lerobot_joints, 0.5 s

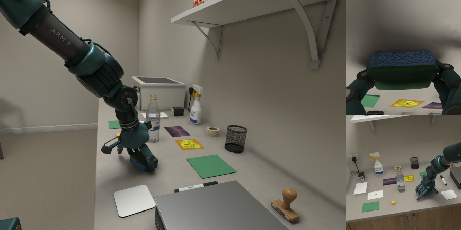R joints -24 21 118 -2 21 -88, 516 229 21, 30 17 -94, -40 92 4, 80, tips 0 -50 144, 35 99 132, 12 48 146, -12 47 147, -35 63 147. Camera 396 -349 368, 34 89 -29, 94 -34 6
{"j1.pos": -23.7, "j2.pos": 20.6, "j3.pos": 118.5, "j4.pos": -2.0, "j5.pos": 21.1, "j6.pos": -88.3, "grip.pos": 63, "thumb_x.pos": 0.0, "thumb_y.pos": -50.3, "thumb_z.pos": 144.4, "index_x.pos": 34.5, "index_y.pos": 99.2, "index_z.pos": 132.0, "middle_x.pos": 11.5, "middle_y.pos": 48.0, "middle_z.pos": 146.2, "ring_x.pos": -11.5, "ring_y.pos": 47.5, "ring_z.pos": 146.6, "little_x.pos": -34.5, "little_y.pos": 62.6, "little_z.pos": 146.5}

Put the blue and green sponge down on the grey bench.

{"j1.pos": -23.0, "j2.pos": 26.1, "j3.pos": 108.7, "j4.pos": -1.6, "j5.pos": 24.9, "j6.pos": -87.9, "grip.pos": 51, "thumb_x.pos": 0.0, "thumb_y.pos": -46.9, "thumb_z.pos": 145.0, "index_x.pos": 34.5, "index_y.pos": 99.1, "index_z.pos": 132.0, "middle_x.pos": 11.5, "middle_y.pos": 46.1, "middle_z.pos": 146.2, "ring_x.pos": -11.5, "ring_y.pos": 44.7, "ring_z.pos": 146.4, "little_x.pos": -34.5, "little_y.pos": 62.8, "little_z.pos": 146.5}
